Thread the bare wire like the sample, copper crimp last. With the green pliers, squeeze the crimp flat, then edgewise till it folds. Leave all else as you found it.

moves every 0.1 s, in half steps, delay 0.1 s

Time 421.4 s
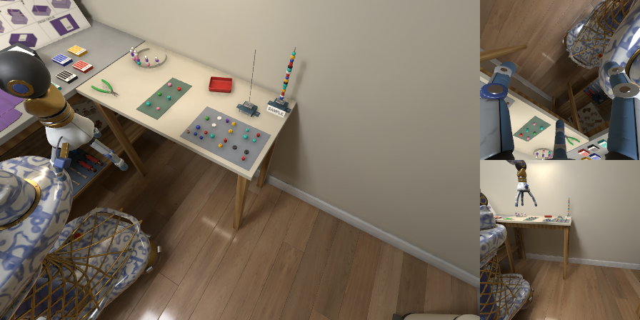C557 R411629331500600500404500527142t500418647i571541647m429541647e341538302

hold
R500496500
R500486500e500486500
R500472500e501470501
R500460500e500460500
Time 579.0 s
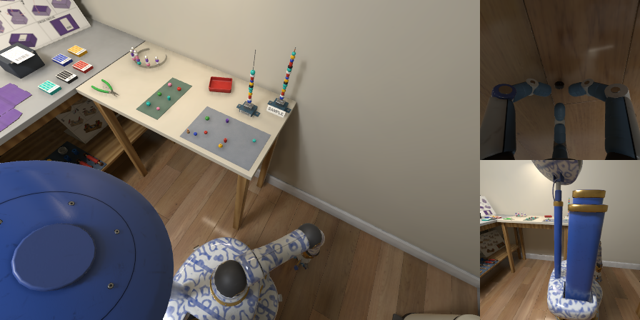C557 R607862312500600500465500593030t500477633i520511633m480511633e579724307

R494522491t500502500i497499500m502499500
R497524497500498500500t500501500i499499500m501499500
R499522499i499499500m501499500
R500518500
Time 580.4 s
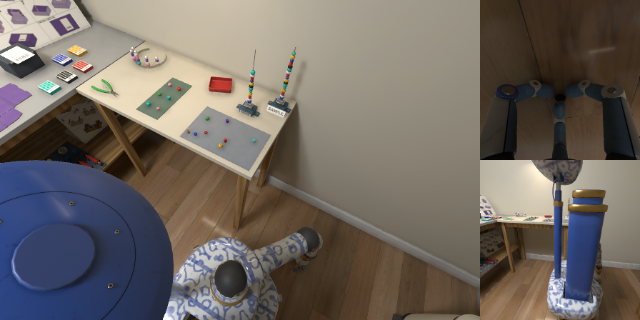C557 R607869310500600500463500593022t500481633i517509633m483509633e579730306

hold
hold
R500500500
R500502500
hold
R500502500
Ri500501500
Rt500499500m500501500
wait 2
R500500503t500505500i496498500m504498500
R501498504
Ri496498500m504498500
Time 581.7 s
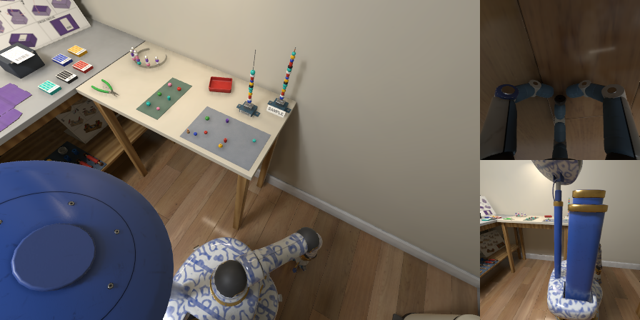C557 R607870311500600500463500593019t500483633i515509633m485509633e579731306

R501498501t500504500i496498500m504497500
Rt500504500i496498500m504498500
Rt500504500i496498500m504497500
Rt500499500i499500500m501500500
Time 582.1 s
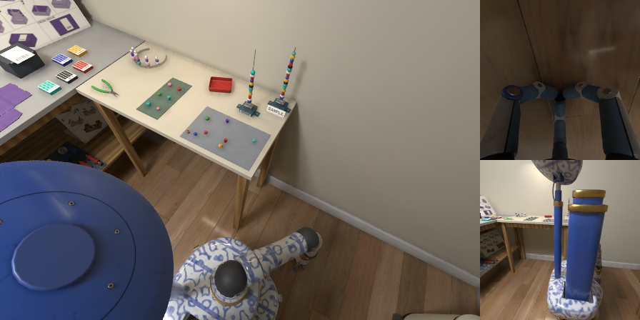C557 R607869311500600500462500593010t500488633i511507633m489507633e579730306

Rt500501498i497498497m503498497
hold
Ri498499498
hold
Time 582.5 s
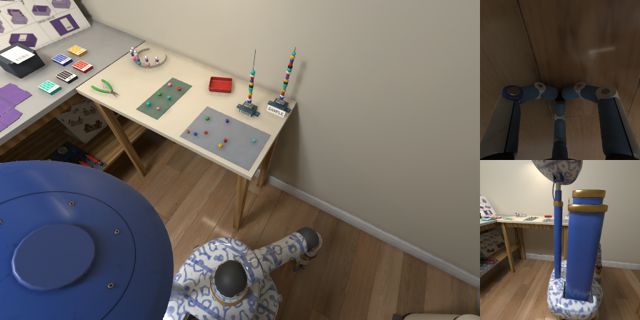C557 R607869311500600500463500593009t500488632i510506632m489506632e579730306

hold
Rt500503499i496498498m505498497
R500496500t500504498i495498497m506497496
R500484500
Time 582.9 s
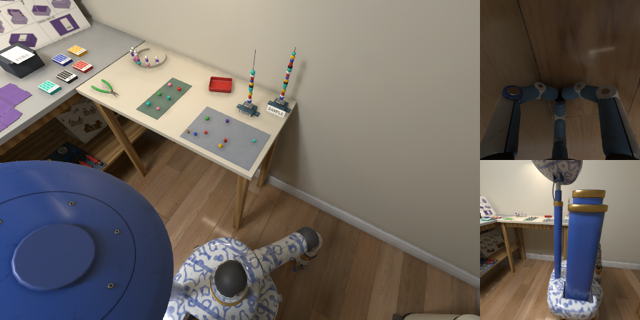C557 R607869311500600500463500593008t500488632i510506632m489506632e579730306

R500470500i495498497
R500466500499500501500i496499498m506496496
R500470500
R500482500
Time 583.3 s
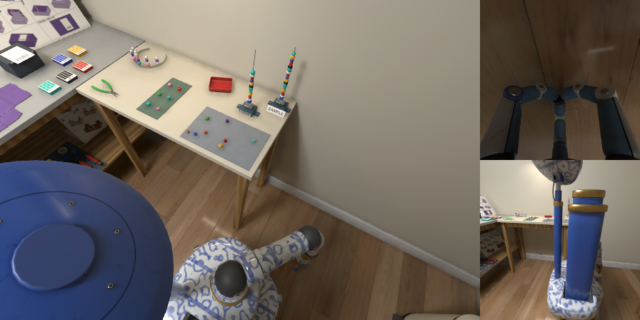C557 R607863311500600500462500593006t500489631i509504631m489506632e579723307

Ri496500498
hold
hold
hold
R500496500
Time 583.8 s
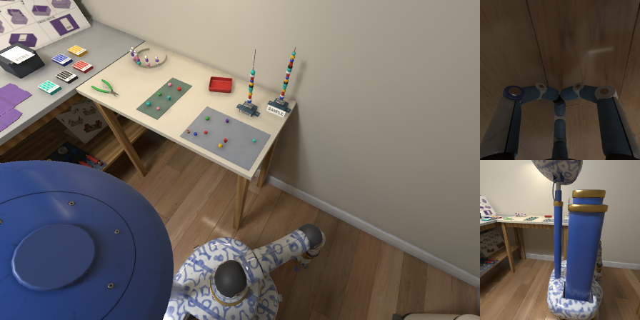C557 R607862311500600500462500593006t500489632i509505631m489506632e579723307

R500486500e499484501
R500470500e499472501
R500458500e499458501
R500450500e500450500
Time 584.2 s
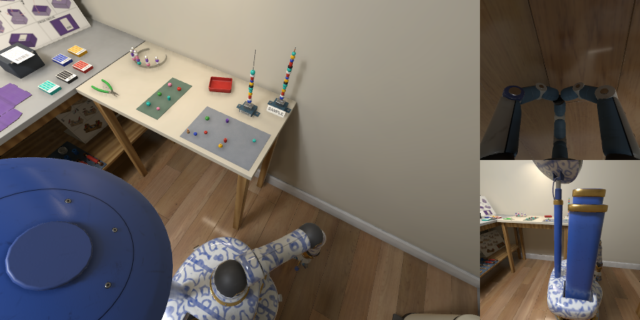C557 R607857311500600500462500593006t500489632i509505631m489506632e579717307

R500444500e500444500
R500446500e500446500
R500452500i496501499e500452500
R500458500e500458500
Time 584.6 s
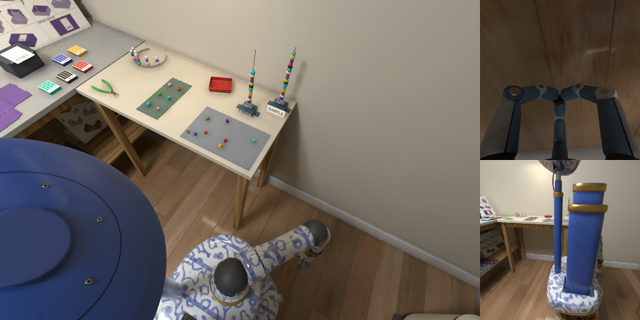C557 R607847311500600500462500593006t500489632i509505631m489506632e579707307

R500464500e500464500
R500470500t500501499i498501500m504497497e499470501
R500468500e499468501
R500470500e497470500
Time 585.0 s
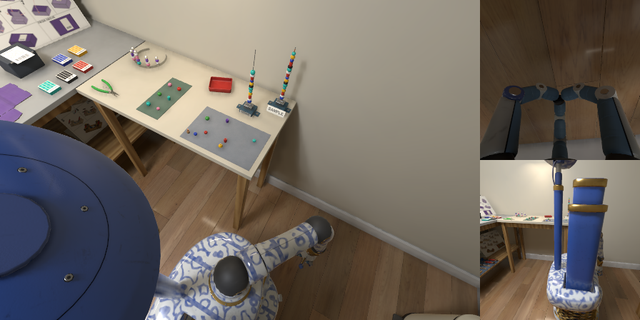C557 R607838311500600500462500593007t500489632i509505632m489506632e579699307

R500484500m505496496
hold
hold
R500496500
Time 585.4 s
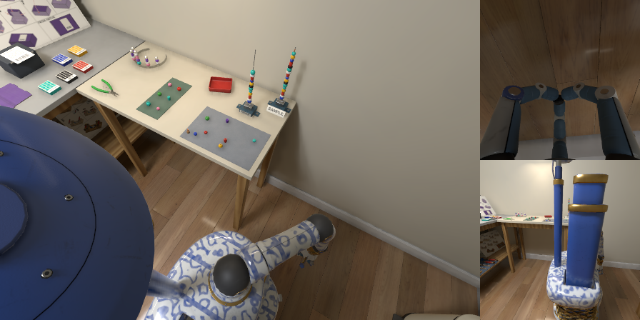C557 R607835311500600500462500593007t500489632i510505632m489505632e579696307

hold
hold
R500498500
R500492500e500494500
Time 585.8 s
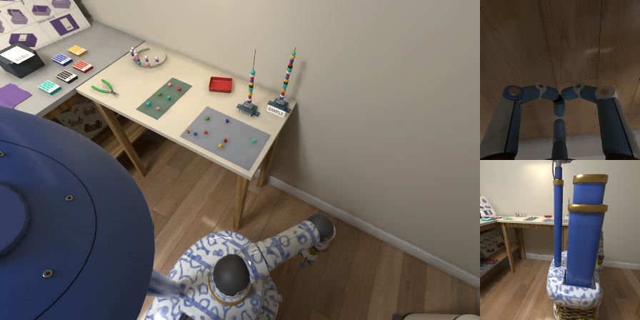C557 R607834311500600500462500593007t500489632i509506632m489505632e579695307

R500486500
R500480500e500482500
R500474500e500474500
R501466499e499466499
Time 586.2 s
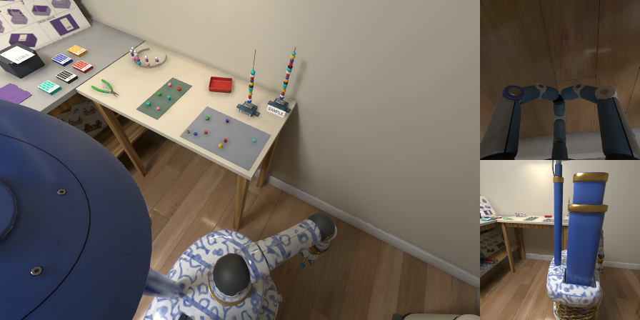C557 R607830311500600500462500593007t500489632i509506632m489505632e579691307

R500462500e499460499
R500456500e500456500
R499452499e500452500
R500450500e500450500
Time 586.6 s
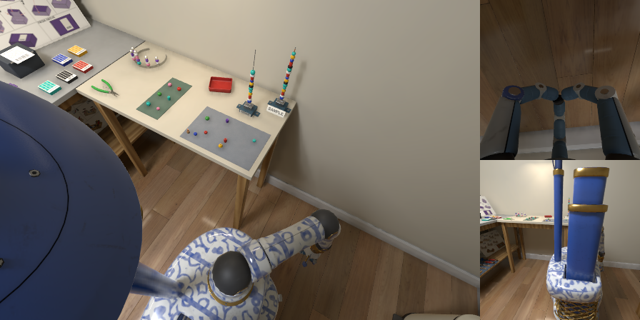C557 R607820311500600500462500593007t500489632i509506632m489505632e579681307

R500452500e500452500
R500458500e500458500
R500462500e500462500
R500466500e500466500
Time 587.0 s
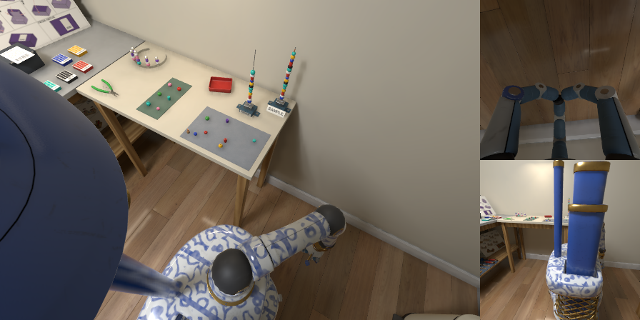C557 R607812311500600500462500593007t500489632i509506632m489505632e579674307

R500468500e499468501
R500460500e500462500
R500456500e500456500
R500462500e500462500
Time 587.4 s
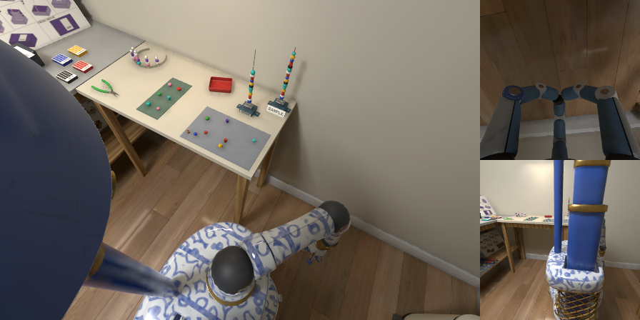C557 R607804311500600500462500593007t500489632i509506632m489505632e579666307

R500468500e500468500
R500470500i498500498m506498496e499470499
R500464500e499462499
R500456500e500456500
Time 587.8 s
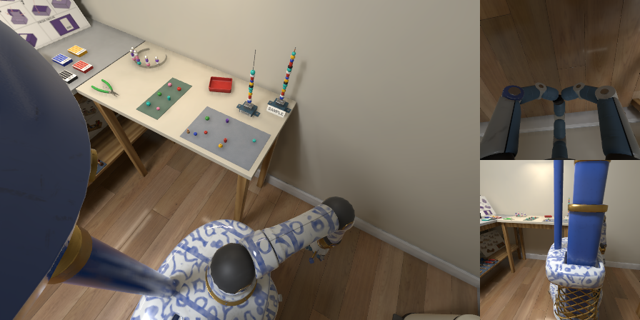C557 R607795311500600500462500593007t500489631i510506631m489506632e579656307

R500460500e500462500
R500460500t500501500m505497497e500460500
R500462500e500462500
R500466500e499466501
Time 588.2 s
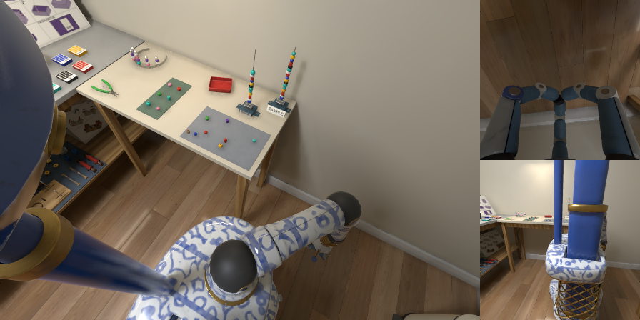C557 R607786311500600500462500593007t500489632i510506631m490506632e579647307

R500462500e499462501
R500454500i497501499e500454500
R500460500t500501499e499458499
R500460500e500460500
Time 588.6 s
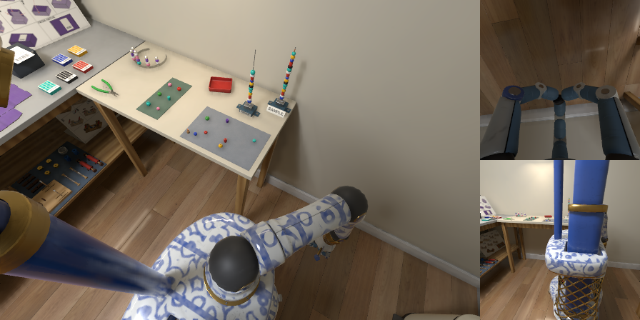C557 R607778311500600500462500593007t500489632i510506631m490506632e579640307

R500462500e500462500
R500464500i499499500e499464499
R500460500t500502499e500460500
R500464500e500464500
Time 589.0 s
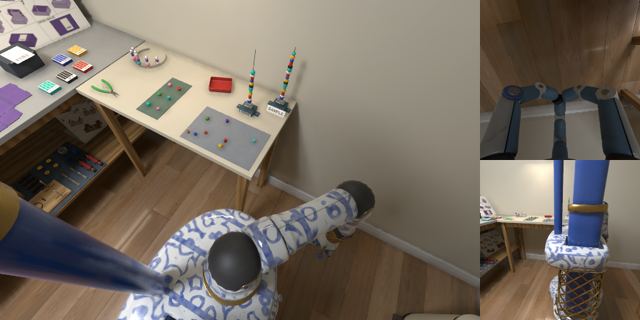C557 R607770311500600500462500593007t500488632i509507631m490505632e579632307

R500468500e500468500
R500470500e499470501
R500464500e500466500
R500458500i498498499e500458500
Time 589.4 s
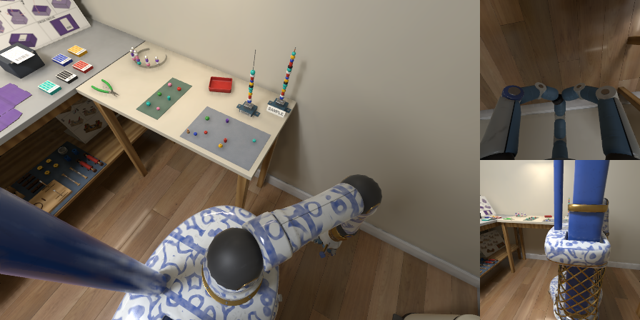C557 R607762311500600500462500593007t500488632i509507632m490505632e579623307

R500462500e500462500
R500464500e500464500
R500466500e500466500
R500472500e499470499
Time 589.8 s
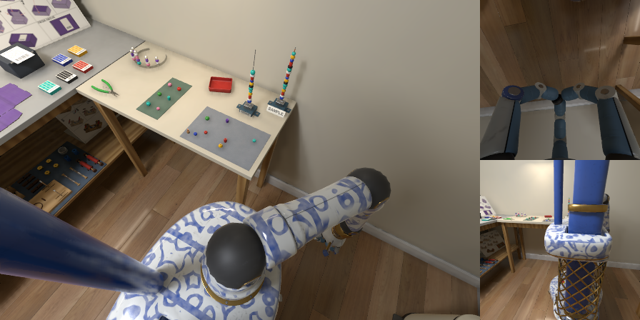C557 R607755311500600500462500593006t500488632i509506632m491505632e579616307

R500466500e500464497
R500456500e500456500
R500458500e499460501
R500460500t500503498i498499498m504497497e499460501
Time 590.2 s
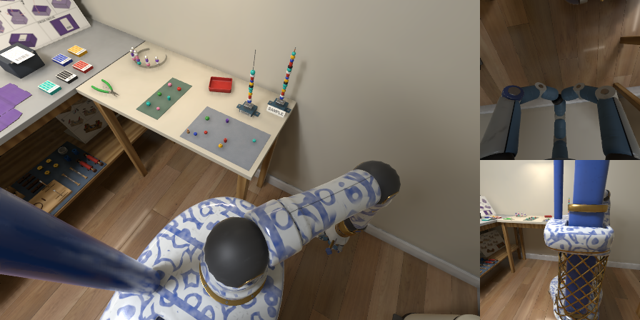C557 R607745311500600500462500593006t500488632i509506632m491505632e579606307

R500460500e500460500
R500462500i497498498e500462500
R500468500m504496497e497466500
R500474500e499476501
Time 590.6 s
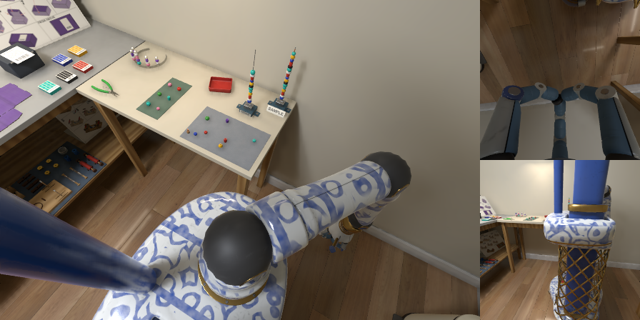C557 R607738311500600500462500593006t500488632i509506631m491505631e579600307

R500482500
R500488500e501490499
Rt500504498
hold
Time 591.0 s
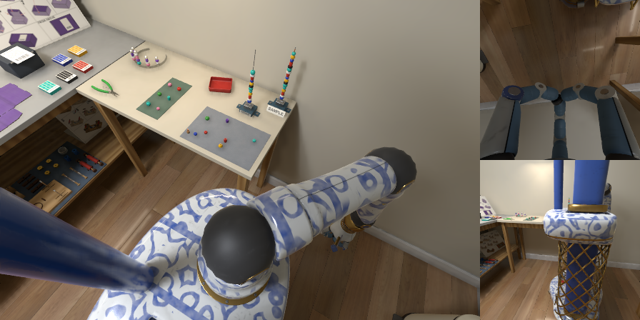C557 R607735311500600500462500593006t500488632i509505631m490505632e579596307

hold
hold
R496480501500498500500
R491458503500496500500
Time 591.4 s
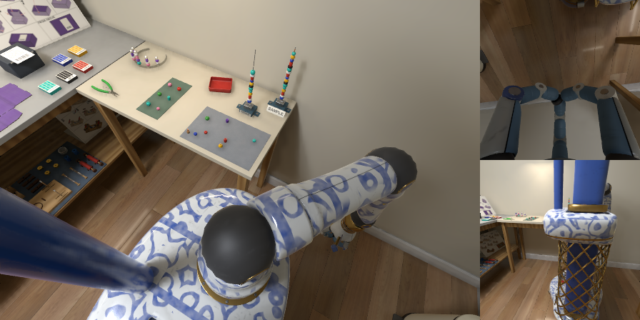C557 R607734311500600500462500593006t500489632i509505631m490505632e579596307

R489436506500494500500
R486418508500492500500
R484408510500492500500
R482402510500492500500
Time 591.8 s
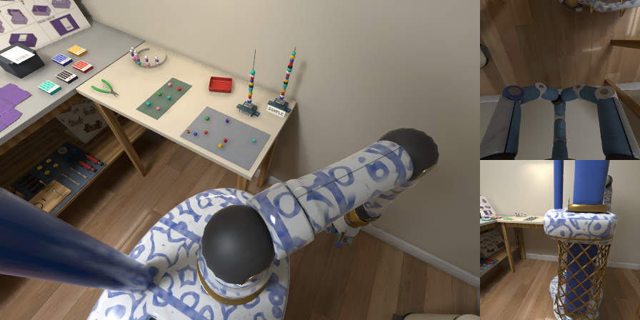C557 R604719312501600500458500591006t500489632i509505631m490505632e579582308

R482400510499490501500t500504497i499498499m505496496
R483398508500490503500
R483400508500490503500e459410507
R482400510499490501500
